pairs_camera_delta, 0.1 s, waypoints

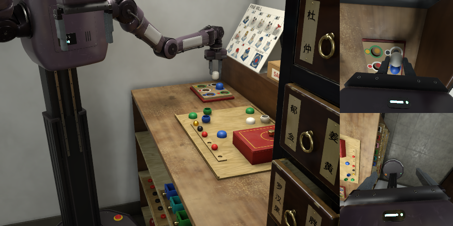R -204 -177 897, 3 92 39, -80 26 -54, 110. L 244 -221 1944, 3 92 39, 98 -11 18, 37. Base. Camera 1521, -4 -92 -39

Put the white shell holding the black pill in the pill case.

R: position x=+0 y=+0 z=-1 rotation rx=+0.0 ry=+0.0 rz=-0.1 | L: position x=-1 y=+21 z=+9 rotation rx=-0.1 ry=-0.4 rz=-0.1 grip=-2 | base forward=+0 left=+0 turn_left=+0.0
